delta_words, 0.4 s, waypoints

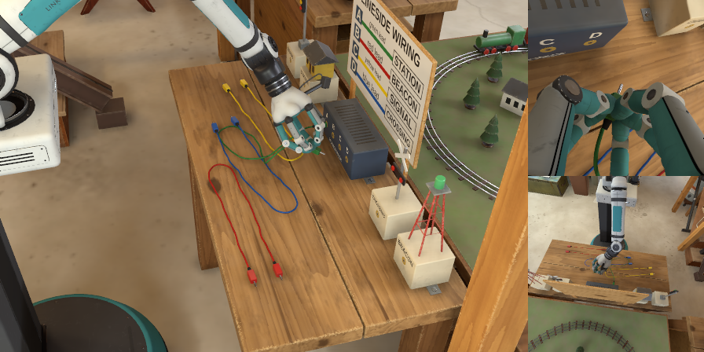R 112 909 1174, 50 77 -39, -73 14 -67, 7, tips 0 -12 139, 5 -3 135, 6 8 138, -3 13 140, -12 -10 141. Base. Camera 997, 0 65 76, 100 0 0

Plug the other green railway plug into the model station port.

R left 55 down 7 away 156 ccw 21 tipright 1 close 7t500512492i485506487m487483483r510478481l522516480
